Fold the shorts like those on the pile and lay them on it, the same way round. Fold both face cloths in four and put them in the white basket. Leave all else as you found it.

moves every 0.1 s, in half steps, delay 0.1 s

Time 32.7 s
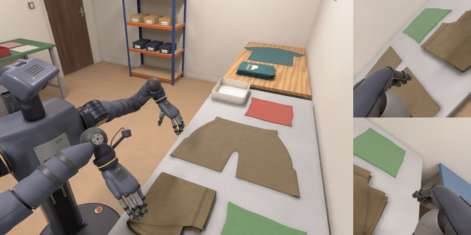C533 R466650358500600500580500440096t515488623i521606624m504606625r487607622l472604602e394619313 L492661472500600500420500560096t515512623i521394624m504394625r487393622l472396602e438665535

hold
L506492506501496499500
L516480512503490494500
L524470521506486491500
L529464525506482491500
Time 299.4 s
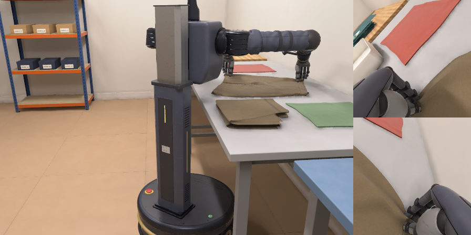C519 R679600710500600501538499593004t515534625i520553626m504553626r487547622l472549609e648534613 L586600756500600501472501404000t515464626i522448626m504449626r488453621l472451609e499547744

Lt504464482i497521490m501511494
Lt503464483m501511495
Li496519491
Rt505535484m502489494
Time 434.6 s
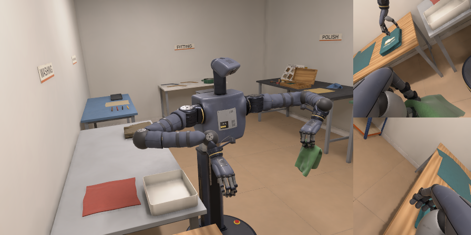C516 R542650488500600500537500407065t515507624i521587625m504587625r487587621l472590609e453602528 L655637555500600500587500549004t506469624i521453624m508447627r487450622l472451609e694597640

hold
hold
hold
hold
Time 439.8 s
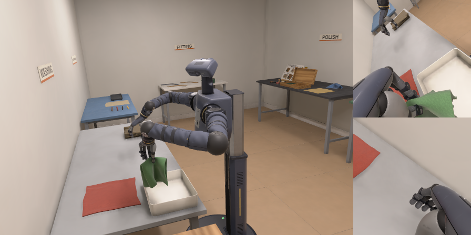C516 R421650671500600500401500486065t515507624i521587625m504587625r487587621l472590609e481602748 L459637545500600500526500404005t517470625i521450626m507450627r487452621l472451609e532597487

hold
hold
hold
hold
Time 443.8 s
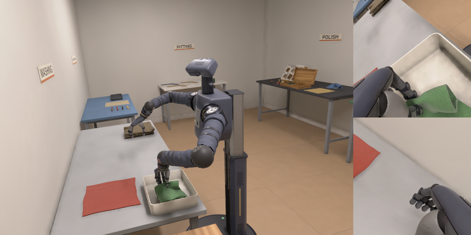C516 R421650671500600500401500486065t515507624i521587625m504587625r487587621l472590609e481602748 L471691573503600492528492404005t517470625i521450625m507450626r487452621l472451609e516614493

L495518523506500501500
L498510514
hold
L500500500
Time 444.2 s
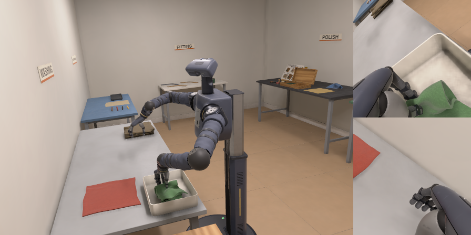C516 R421650671500600500401500486065t515507624i521587625m504587625r487587621l472590609e481602748 L469694577502600495528495404005t517470625i521450625m507450627r487452621l472451609e514616494

hold
hold
L497504506
L496508515
L494510519
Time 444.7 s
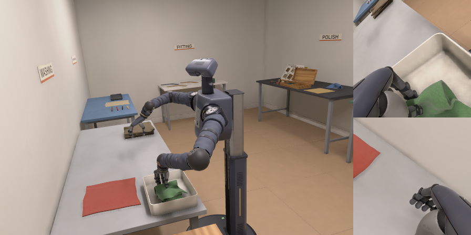C516 R421650671500600500401500486065t515507624i521587625m504587625r487587621l472590609e481602748 L469695578502600495528495404005t517470625i521450626m507450627r487452621l472451609e513617495

L494508519
L496508519
L496508517
L497506512
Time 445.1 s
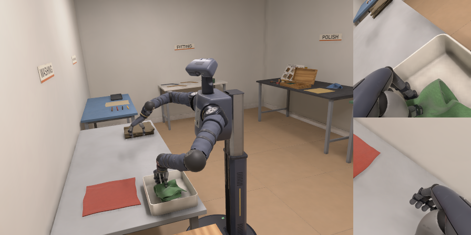C516 R421650671500600500401500486065t515507624i521587625m504587625r487587621l472590609e481602748 L468697582502600495528495404005t517470625i521450626m507450627r487452621l472451609e509620497

L498504504
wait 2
Lt502464485i497519491
Lt501475491i499509496m497503497r499493501l498494501
Lt499496498i500490501m497488500r499483502l498483502
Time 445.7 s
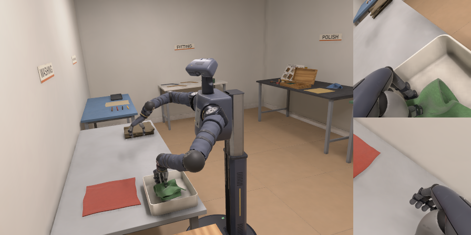C516 R421650671500600500401500486065t515507624i521587625m504587625r487587621l472590609e481602748 L468697583502600495528495404005t517470625i522450626m507450627r487452621l472451609e509620497

Lt498512499i500478500m499478499r499476501l500477500
Lt498515500i499480500m499475500r501483500l502478499
Lt498516500i498483498m499485499r502492498
Lt499511499i499492499r501493499l501494499
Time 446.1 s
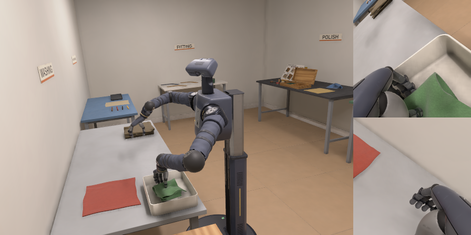C516 R421650671500600500401500486065t515507624i521587625m504587625r487587621l472590609e481602748 L468697583502600495528495404038t515479625i522428626m504426626r487429622l472425610e509620497

Li500497499m500500499
Lr500496500
Lt500501500i500501500
hold
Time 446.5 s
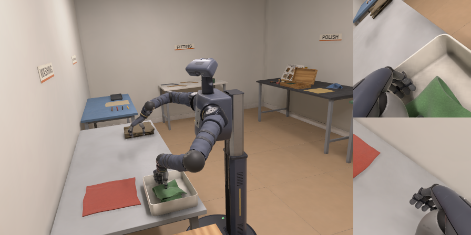C516 R421650671500600500401500486065t515507624i521587625m504587625r487587621l472590609e481602748 L468697583502600495528495404048t514487624i521424625m504424625r488424622l472422609e509620497

Lt500499500
Lt500498500
Lt501497500
hold
Lt501497501
hold
Lt500497501
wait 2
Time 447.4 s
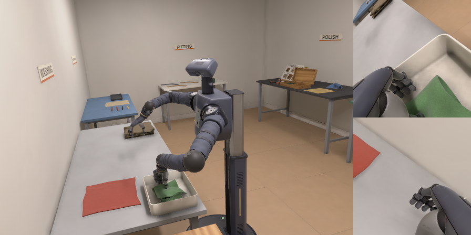C516 R421650671500600500401500486065t515507624i521587625m504587625r487587621l472590609e481602748 L468697583502600495528495404042t515481624i521424625m504424625r488424622l472422609e509620497

hold
hold
hold
Lt500499499
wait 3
L500486502
L500472502t500501500
L500464502502500502500
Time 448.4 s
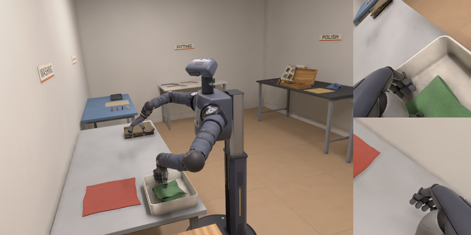C516 R421650671500600500401500486065t515507624i521587625m504587625r487587621l472590609e481602748 L468694583502600495528495404042t515481624i521424625m504424625r488424622l472422609e509619497

L500460502
L500460500
L500458500502500500500e501476494
L499454494
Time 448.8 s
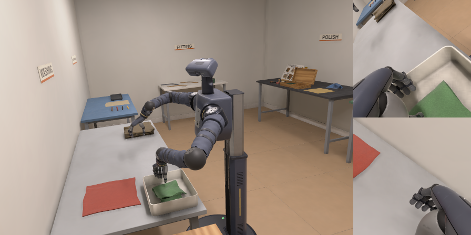C516 R421650671500600500401500486065t515507624i521587625m504587625r487587621l472590609e481602748 L468685583501600497528497404043t515482624i521424625m504424625r488424622l472422609e510615495

L501450488502500502500
L502448480504498502500
L501446474
L498446468502496500500
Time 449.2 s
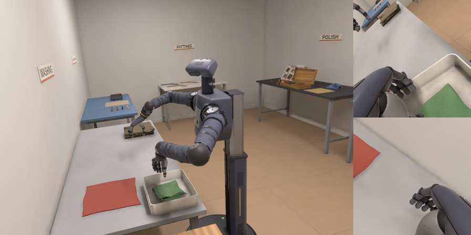C516 R421650671500600500401500486065t515507624i521587625m504587625r487587621l472590609e481602748 L468674579500600499529499404043t515482624i521424625m504424625r488424622l472422609e516609492

L498446466502494500500
L498446462502494500500
L495446460500494500500
L493446455500490500500
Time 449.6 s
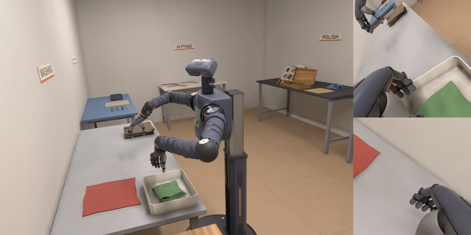C516 R421650671500600500401500486065t515507624i521587625m504587625r487587621l472590609e481602748 L467662571499600500534500406043t515482624i521424625m504424625r488424622l472422609e524604489

L492446451500488500500
L490448445500486498500
L488452445500486498500
L492470465500490500500
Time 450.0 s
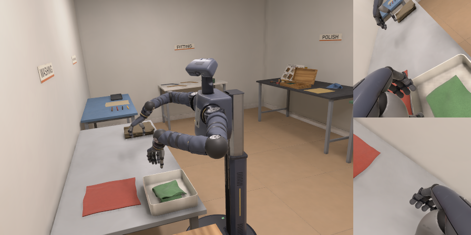C516 R421650671500600500401500486065t515507624i521587625m504587625r487587621l472590609e481602748 L465651560500600500543500410043t515482624i521424625m504424625r488424622l472422609e534600487

L499490488
hold
hold
R487508475t500504500i500496500m500496500r500495500l500494500 L477506497500486500500t500503500i500497500m500497500r500497500l500497500
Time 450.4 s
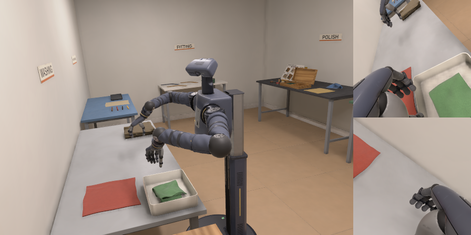C516 R421650671500600500401500486065t515507624i521587625m504587625r487587621l472590609e481602748 L464650558500600500544500410043t515482624i521424625m504424625r488424622l472422609e535600487

R474516451498498500500t500505500i500495500m500495500 L455512491500472498500
R467520441t500505500m500495500r500495500l500494500 L444518486502466498500
R467520443500498500500t500504500i500495500m500495500r500496500 L444518486502464500500
R469520443498498500500t500501500i500499500m500499500 L448516488502464500500e474500505
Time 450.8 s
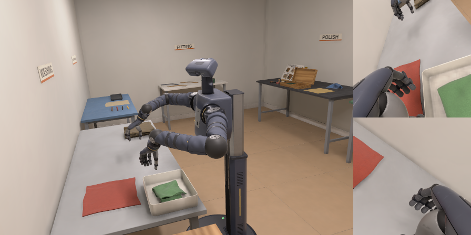C516 R414653659501600499401501484054t515512624i521581625m504581625r487581621l472582609e470605739 L454653556501600501564500423049t515485624i521422625m504421625r488421621l472419609e530601487

R471518443498498500500t500508499i500495499m500498499 L450512490500466500500e470496505
R472518445498498500500t500502500i500499500m500499500 L450512490500466500500
R470518445498498500500t500506500i500496500m500497500 L448516488502466500500
R467518443498496500500t500498500i500501500m500499500e466510450 L446516488502466500500
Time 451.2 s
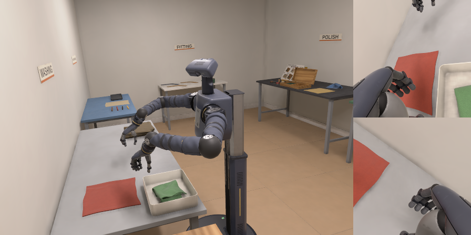C516 R408658647501600498402501483047t515516624i521578625m504579625r487580621l472582609e462609728 L443656554501600502582500442049t515485624i521422625m504421625r488421621l472419609e524601489

R469518443e468506449 L448514490500466500500
R469518443498498502500e470508447 L448514490500464500500
R472520445498498502500 L448516490500464500500
R474524447498498500500 L449524494502468500500
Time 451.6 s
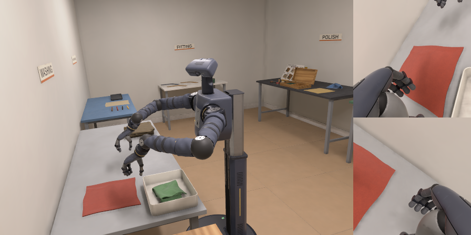C516 R401662635501600497402500481049t515515624i521579625m504579625r487580621l472582609e455611717 L431659551502600503594500466049t515485624i521422625m504421625r488421621l472419609e516603491

R476528446498498500500 L449532498502470502500
R476532448498496500500 L450536500500470502500
R478532448 L450536502500468500500
R478532448496498500500 L450536502502468500500
